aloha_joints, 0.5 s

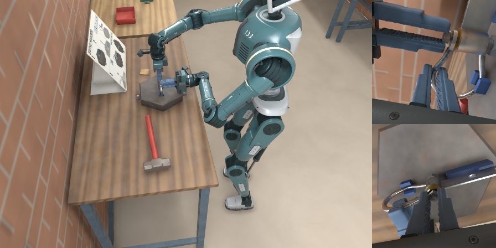R joints 70 16 -73 78 -111 97 52, 511 -54 127, 0 1 -100, 11 -99 -1, 12. L joints 37 6 -86 88 -52 -96 1, 495 -5 121, 97 24 0, -1 5 -100, 9. Torso joints 478. Base. Camera 334 1164 1138, 2 -67 -75, -100 -3 0
[0.652, 0.099, -1.506, 1.529, -0.908, -1.672, 0.023, 0.08, 1.226, 0.286, -1.268, 1.368, -1.929, 1.687, 0.903, 0.11, 0.478, 0.000, 0.000, 0.000]

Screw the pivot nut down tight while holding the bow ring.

[0.652, 0.097, -1.506, 1.528, -0.909, -1.672, 0.023, 0.00, 1.157, 0.261, -1.164, 1.367, -2.023, 1.754, 2.035, 0.00, 0.478, 0.000, 0.000, 0.000]
